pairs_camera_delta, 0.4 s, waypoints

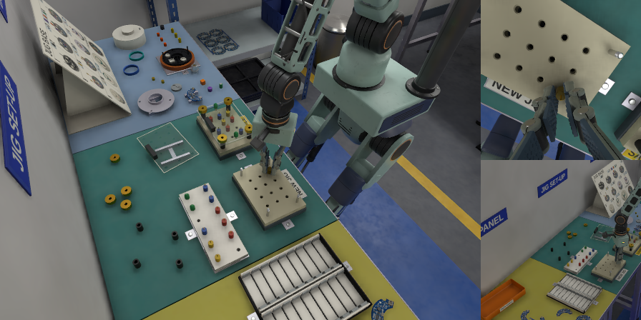R 80 19 895, 0 64 77, -96 -22 19, 11. Base. Camera 756, 0 -64 -77

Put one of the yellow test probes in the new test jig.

position x=+0 y=+1 z=+1 rotation rx=+0.0 ry=+0.0 rz=-0.1 grip=+15 | base forward=+0 left=+0 turn_left=+0.0
